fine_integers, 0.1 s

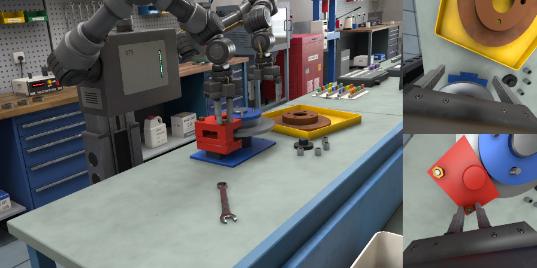R 476 -2 146, 0 0 -100, 39 92 0, 26. L 421 323 142, 0 0 -100, 100 -7 0, 110. Base. Camera 1210 -950 459, -63 72 -29, 76 64 -7
47588,-185,14592,6302,30764,-36,2621,42065,32297,14219,22909,21463,-43,10959,0,0,0

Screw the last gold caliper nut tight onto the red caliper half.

47555,-171,14535,6322,30761,-39,921,42042,32285,14199,22909,21462,-41,10959,5,1,-3
